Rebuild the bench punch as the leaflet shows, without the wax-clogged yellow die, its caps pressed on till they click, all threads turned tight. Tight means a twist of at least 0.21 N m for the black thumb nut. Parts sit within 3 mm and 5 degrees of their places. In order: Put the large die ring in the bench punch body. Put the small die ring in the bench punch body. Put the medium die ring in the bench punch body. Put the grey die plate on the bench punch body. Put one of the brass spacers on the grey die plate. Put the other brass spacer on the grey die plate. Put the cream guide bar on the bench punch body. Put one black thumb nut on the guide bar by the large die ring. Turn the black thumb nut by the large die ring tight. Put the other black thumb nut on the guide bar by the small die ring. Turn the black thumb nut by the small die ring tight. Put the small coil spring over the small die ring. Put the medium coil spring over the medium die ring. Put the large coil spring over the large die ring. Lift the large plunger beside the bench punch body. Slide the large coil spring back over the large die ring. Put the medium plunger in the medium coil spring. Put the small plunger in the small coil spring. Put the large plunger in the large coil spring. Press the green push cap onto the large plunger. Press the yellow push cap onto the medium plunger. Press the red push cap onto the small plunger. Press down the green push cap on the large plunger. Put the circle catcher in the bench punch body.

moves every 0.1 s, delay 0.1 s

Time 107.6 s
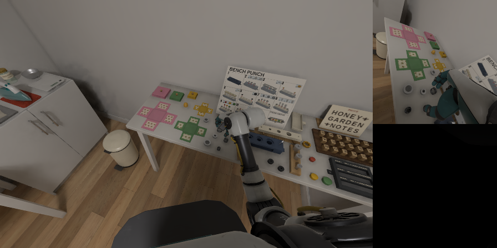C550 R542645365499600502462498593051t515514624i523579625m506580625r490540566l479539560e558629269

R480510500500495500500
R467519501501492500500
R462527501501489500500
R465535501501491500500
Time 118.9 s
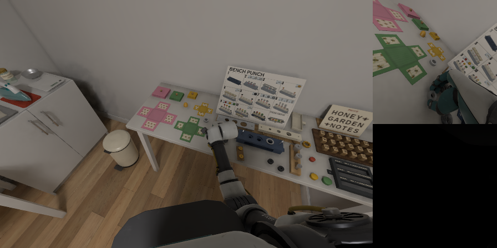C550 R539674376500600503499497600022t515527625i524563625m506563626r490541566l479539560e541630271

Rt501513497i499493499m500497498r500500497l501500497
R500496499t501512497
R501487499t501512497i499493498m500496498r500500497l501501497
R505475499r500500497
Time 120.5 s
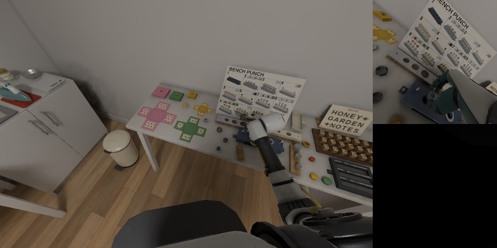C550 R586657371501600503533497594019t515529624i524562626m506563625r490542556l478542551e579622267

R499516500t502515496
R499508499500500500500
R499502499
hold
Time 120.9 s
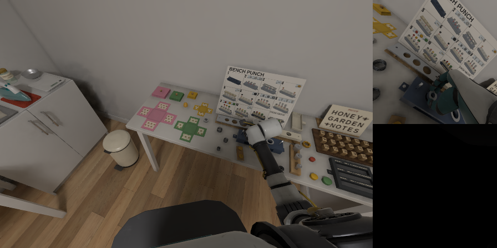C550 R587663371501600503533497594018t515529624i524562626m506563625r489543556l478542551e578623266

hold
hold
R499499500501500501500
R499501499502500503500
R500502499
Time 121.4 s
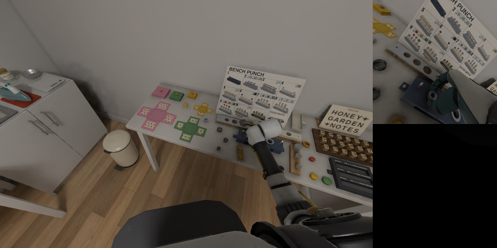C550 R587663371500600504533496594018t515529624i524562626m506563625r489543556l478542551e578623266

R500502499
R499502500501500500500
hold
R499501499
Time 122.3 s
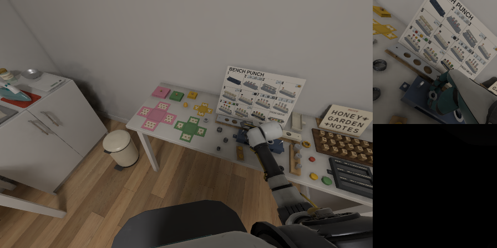C550 R587665371498600506533495594018t515529624i524561626m506563625r489543556l478542551e579623265

R499495499
hold
hold
hold
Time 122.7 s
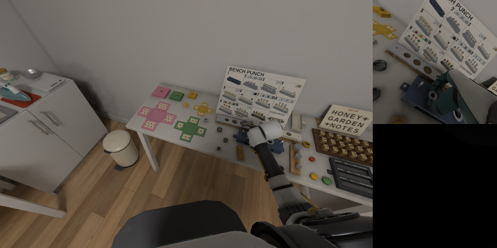C550 R587664371498600506533495594018t515529624i524561626m506563625r489543556l478542551e579623264

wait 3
R499498499499500500500
R499498499498500499500
R499499499
R499500500
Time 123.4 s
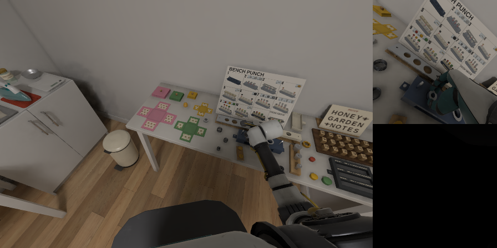C550 R587664371499600504533496594018t515529624i524561626m506563625r489543556l478542551e579622265

R499501500
R499500500
hold
hold
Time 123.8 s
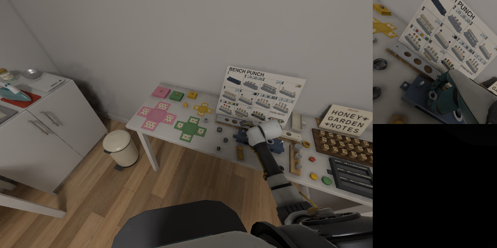C550 R587665371499600504533497594018t515529624i524561626m506563625r489543556l478542551e578623265

R499499500
hold
R498498500
R498498499
hold
R500498498
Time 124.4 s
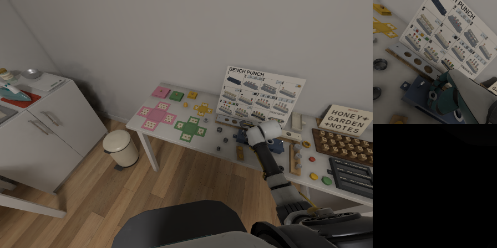C550 R586665371499600504533497594018t515529624i524561626m506563625r489543556l478542551e578623265

hold
R500498499
R499499500
R499500500
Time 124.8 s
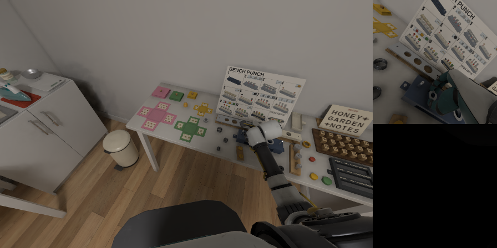C550 R587665371499600504533497594018t515529624i524562626m506563625r489543556l478542551e578623265

hold
hold
hold
Rt500508498i499496499m500497499
Rt500499500i500499500m500499500
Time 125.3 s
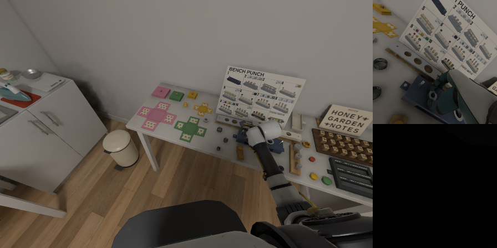C550 R587665371499600504533497594018t515529624i524561626m506563625r489543556l478542551e578623265

Rt500498500i500502500m500502500
Rt500496500i500504500m500504500
Rt500494500i500510500m500508500r500499502l500499501
R499497499t500494500i500508499m500506500r501497503l501498505
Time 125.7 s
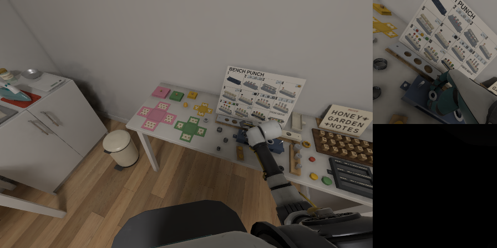C550 R587665371499600504533497594023t515526624i524564626m506565625r489543556l478542551e578623265

R498488500t500495500i500504499m500503500r500498506l500499503
R495477502t500495500i500504500m500504500r500499504l501498504
R482469511500499500500t500495500i500506500m500506500l501498503
R467471521500497500500r500500502
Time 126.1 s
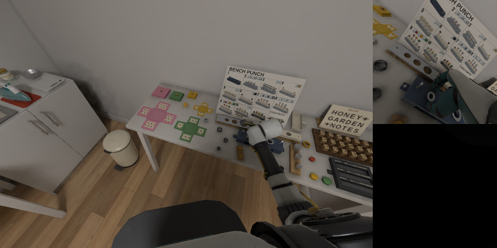C550 R586662371499600504533497594037t515520624i524572625m506572625r490540561l478540555e579622266

R453481529500496500500r500500502l500500502
R447494533500496499500r500500502
R445502534500495499500r500500502l500500501
R444503534500495499500r500500502l501500502
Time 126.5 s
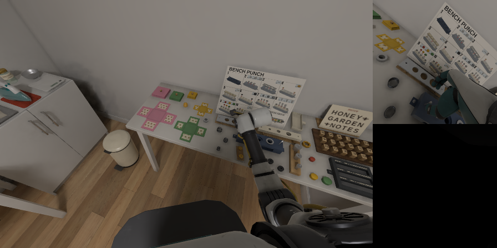C550 R572655380499600504530497595045t515516624i524577625m506577625r490540563l478539558e564624276

R445503534500495499500r500500502
R446503533500496499500t500501500
R446503533500495499500
R446504533500495500500
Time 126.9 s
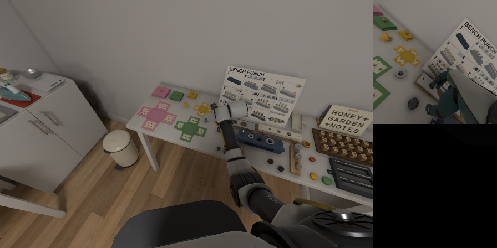C550 R552657393500600503524497597046t515516624i524577625m506577625r490540566l479539560e544622289

R449508531500495500500
R454512528501496500500
R468517518
R484518508
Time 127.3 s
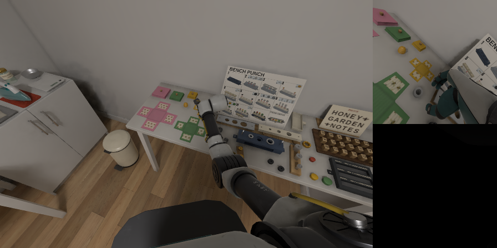C550 R532660405500600502517498598045t515517624i524577625m506577625r490540566l479539560e531613299

R496514501
R500507499
hold
hold
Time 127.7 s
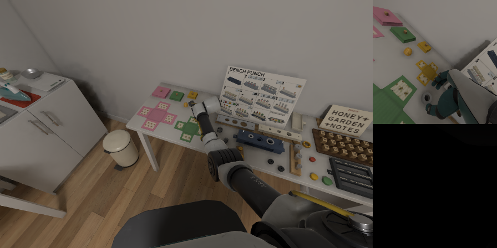C550 R528666407500600503517497599045t515517624i524577625m506577625r490540566l479539560e529610302

hold
hold
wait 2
R500498498
hold
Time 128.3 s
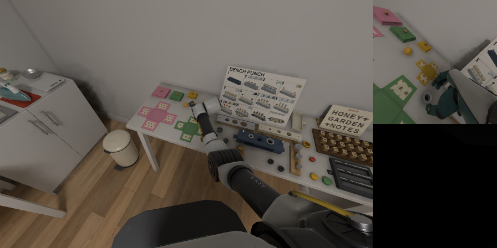C550 R528666407500600503517497599045t515517624i524577625m506577625r490540566l479539560e529610302

R500498499
hold
hold
R500506499
R500514500
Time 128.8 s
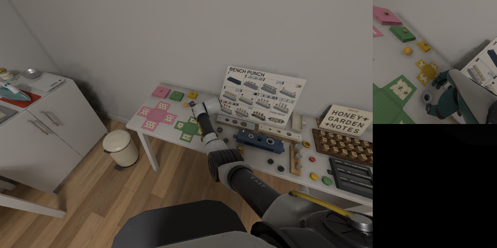C550 R529666407500600503517497599045t515517624i524577625m506577625r490540566l479539560e529610302

R500520500
R499518500t500505500i500495500m500495500
R499511499
Rt500505500i500495500m500495500
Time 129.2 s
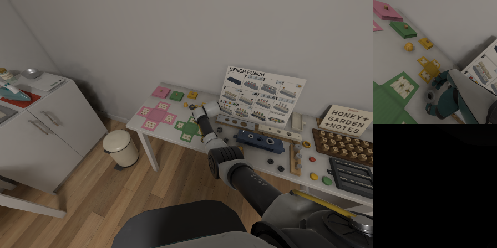C550 R529673407500600503517497599043t515518625i524576625m506576625r490540566l479539560e529608304

Rt500504500i500496500m500495500
Rt500504500i500496500m500495500
Rt500505500i500496500m500495500
Rt500505500i500496500m500495500
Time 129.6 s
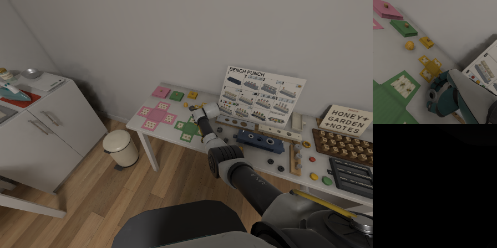C550 R529674407500600503517497599031t515523625i524570625m506569625r490540566l479539560e529608304

Rt500500499i500496500m501500500
Rt500504499i500499500m500499499
Rt501510498i499498499m500496498r500500499l500501498
Rt501515497i499496499m499494498r500500497l500500497
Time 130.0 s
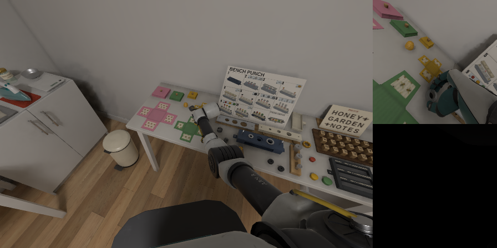C550 R529674408500600503517497599028t515524624i524567625m507568625r490540566l479539560e529608304

Rt501512498i499496499l501500497
R500497499t501510498r500500497l501500497
R502488499i499495499r500500497
R507477497l500500498
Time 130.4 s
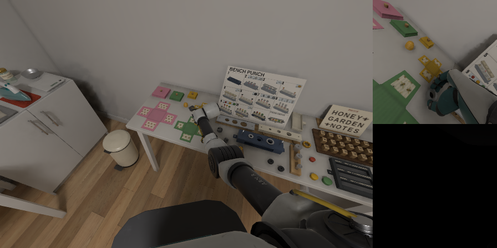C550 R529674407500600503517497599026t515526624i524568625m506567625r490540563l479539557e529608304

R524472493500501499500r500500497l500500498
R542474488500502499500
R557481485500503500500t501511497i499494498r500501497l500501498
R560486484500504501500t501512497m500494498l500501498
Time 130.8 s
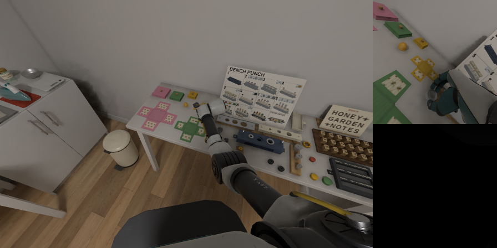C550 R537666405501600503518496598026t515526624i524568625m506567625r490540559l479539554e534613300

R560489482499504500500r500501498
R559489479499504500500r500501499l500501499
R556489473500504500500t500507498i500497500m500497499r500501499l500501499
R555490467500504500500t500505499i500497500m500497500r500501499l500501499
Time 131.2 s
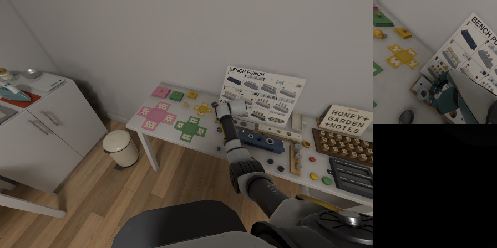C550 R559662400500600503523497597010t516537622i523562624m506561623r490541557l478540552e548617294

R552490462500504500500t499495503i501501502m501499502r500499509l501498508
R549489459500504500500t499495503i501500501
R542490459500504500500t499497502i501499501m500498501
R526493472t500503501i500496501m500496501l500500502
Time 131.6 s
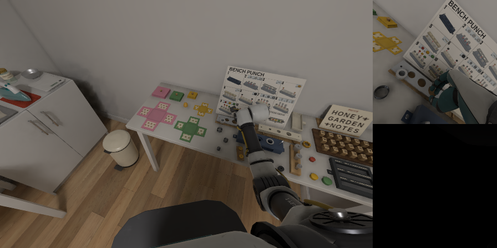C550 R580659387500600504528497596010t515536624i524562625m506560625r490540564l479539558e567621282

R509496487i500496500m500496500
Rt500504500i500494500m500495500
Rt500505500i500494500m500495500
Rt500505500i500495500m500495500
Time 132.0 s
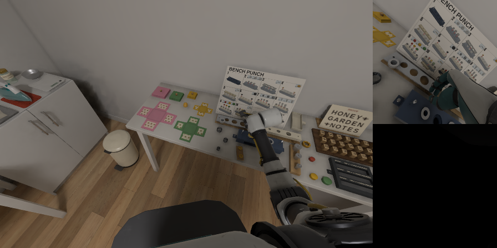C550 R586657380500600504530496595003t515538625i524557626m506555625r490540566l479539560e575621275

Rt500503499m500498499
R499497499t500506498i499496499m500497499r500500499l500500499
R496491501t500499499i500503500m500503500
R491485505t500486501i501514501m500515501r499500500
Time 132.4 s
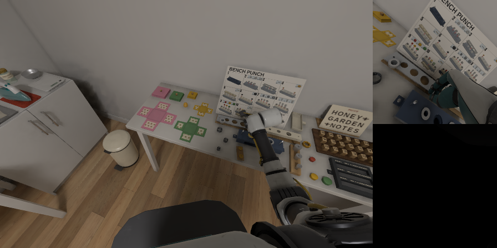C550 R586657380500600503530497595000t515542624i524552626m506552625r490540566l479539559e575621275

R479486514t500476500i501522500m500518500r500500501l500500501
R466491522500501500500t500478500i500517499m500521499r500500501
R456497528i499512499m500513499
R453499531500502499500t500494500i499506500m500507500
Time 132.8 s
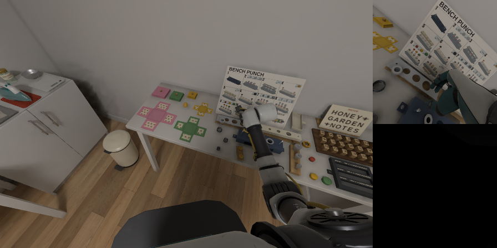C550 R580653385500600503530497595033t515522625i525571626m506570625r490540566l478539560e568621281

R453500531
R454501531500502500500t500499500
R459506527
R466512522
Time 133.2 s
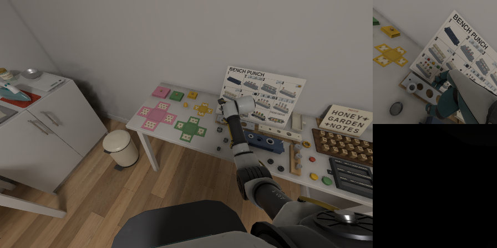C550 R562654396501600503532497595045t515517624i524577626m506577625r490540566l478539560e550619292

R478516513
R489514505
R497509499
R500504498
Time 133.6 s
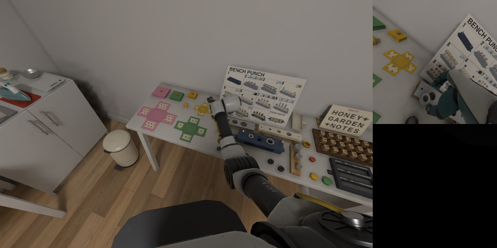C550 R553660402500600502533498594045t515517624i524577626m506577625r490540566l478539560e542615298

hold
R500499499
hold
hold
hold
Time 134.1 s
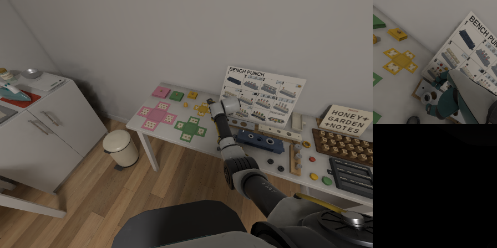C550 R553661402500600503533497594045t515517624i524577626m506577625r490540566l478539560e542615297

R500506499500501499500
R500514499
R499520498
R499517499t500505500i500494500m500495500
R499511498
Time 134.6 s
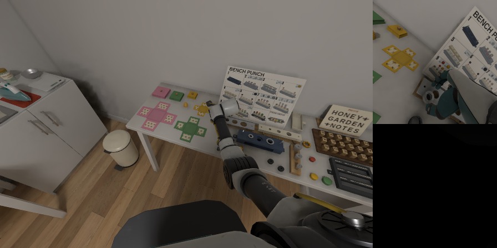C550 R553666402501600503534497594045t515517624i524577626m506577625r490540566l478539560e541615298

Rt500505500i500494500m500495500
Rt500504500i500494500m500495500
R499498499t500504500i500494500m500495500
Rt500504500i500494500m500495500
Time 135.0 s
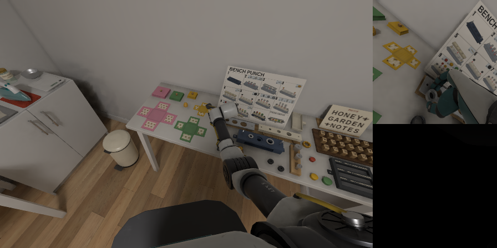C550 R553669402501600503534497594033t515522624i524569626m506571625r490540566l478539560e541615298

Rt500499500i500499500m500495500
Rm500495500
Rt500505499i500496499m500499499
Rt501512498i499493499m500498499r500500498l501501498
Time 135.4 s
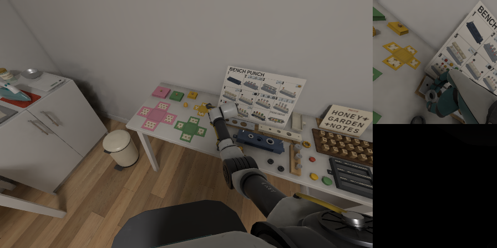C550 R553669402501600503534497594029t515522625i524566626m506565626r490540566l478539560e541615298

Rt501514497i499493498m500498498r500500497
Rm500496498l501500497
R500496499i499493498r500500497l500500497
R500488498r500500497
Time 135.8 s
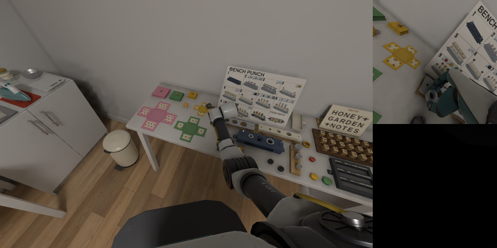C550 R553669402501600503534497594026t515524624i524565626m507566625r490540564l479540558e541615298

R502477497r500500497l500500498
R511466490m499495499r500500497l501501498
R523462481l501501498
R535469470t501513498i499492498r500501497l500501498
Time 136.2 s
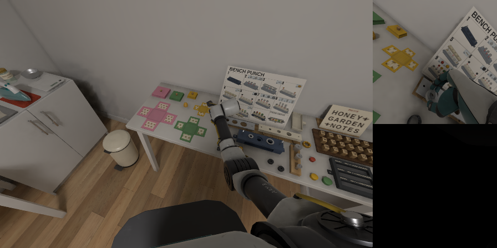C550 R555663401501600503534497594026t515524624i524565626m506566625r490540560l479540555e543616296

R542478464t502514497i499491498m500494498l500500498
R545487461t502515497l500500498
R546489462r499501499l500501498
R546491462t500510498i499494499m500495499l500501499
